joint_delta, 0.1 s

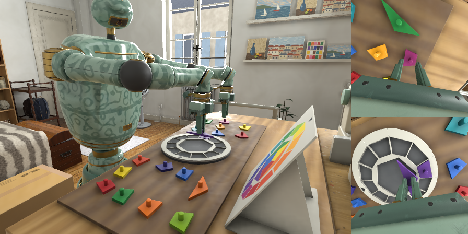R joints 96 4 -93 79 118 -104 -64, 503 37 870, 0 0 -100, 14 99 0, 11. L joints 80 61 -73 95 115 -108 67, 515 371 859, 0 -1 -100, 0 100 -1, 32. Torso joints 253. Base. Camera 782 -724 1143, -44 86 -26, 89 46 -1

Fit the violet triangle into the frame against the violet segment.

R493500498499492504497489 L492499500497491509493500 B500500500
